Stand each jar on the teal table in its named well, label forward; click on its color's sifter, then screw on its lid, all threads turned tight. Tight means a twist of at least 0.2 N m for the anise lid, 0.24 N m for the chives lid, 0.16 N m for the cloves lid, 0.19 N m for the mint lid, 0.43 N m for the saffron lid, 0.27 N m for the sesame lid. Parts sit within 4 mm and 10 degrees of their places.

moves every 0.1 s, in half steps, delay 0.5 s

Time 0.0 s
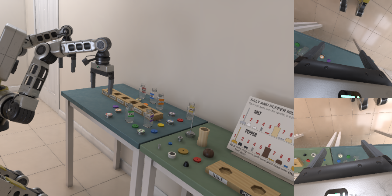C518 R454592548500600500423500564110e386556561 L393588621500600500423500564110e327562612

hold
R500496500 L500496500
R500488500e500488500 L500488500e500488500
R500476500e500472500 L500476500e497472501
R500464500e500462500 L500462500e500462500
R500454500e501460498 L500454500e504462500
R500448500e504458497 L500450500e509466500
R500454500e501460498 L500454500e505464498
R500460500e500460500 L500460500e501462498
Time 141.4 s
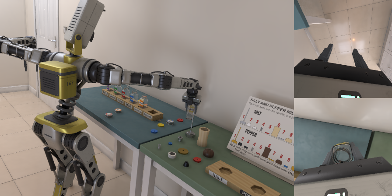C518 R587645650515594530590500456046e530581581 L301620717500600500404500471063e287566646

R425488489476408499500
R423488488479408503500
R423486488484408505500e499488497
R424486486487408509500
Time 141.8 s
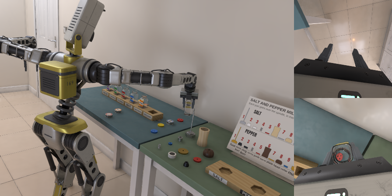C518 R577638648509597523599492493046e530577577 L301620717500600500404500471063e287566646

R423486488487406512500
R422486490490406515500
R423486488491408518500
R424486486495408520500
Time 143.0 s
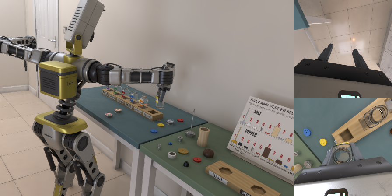C518 R528629640478596483456506590046e530575579 L301620717500600500404500471063e287566646

hold
R500502500500500500500
hold
hold
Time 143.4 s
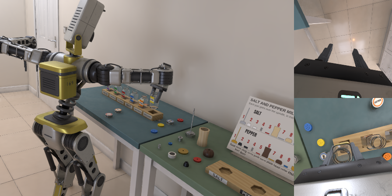C518 R522631639474594478436500577046e530575580 L301620717500600500404500471063e287566646

hold
R500512500
R500526500
R500540500
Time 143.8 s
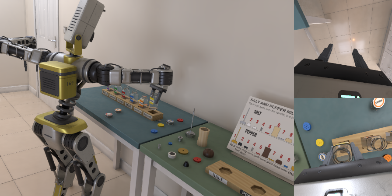C518 R522632639474594478435500576046e530576580 L301620717500600500404500471063e287566646

R502544501
R500540500
R500530500
R500516500
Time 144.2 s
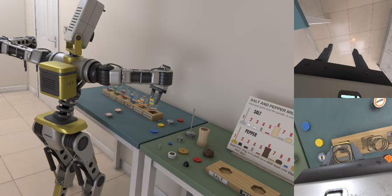C518 R522635639474594478435500576046e530577580 L301620717500600500404500471063e287566646

R500504500
hold
hold
R500502500500500500518
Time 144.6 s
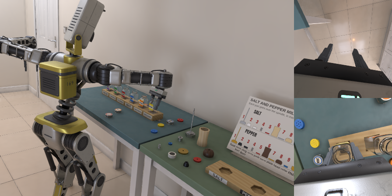C518 R522644639474594478435500576046e530580581 L301620717500600500404500471063e287566646

hold
hold
hold
R500492500
R500478500
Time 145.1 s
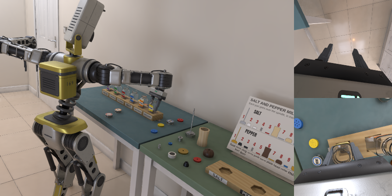C518 R522644639474594478435500576046e530580581 L301620717500600500404500471063e287566646

R500452500
R500422500
R503404495501500498500
R508400484504500497500e497464474
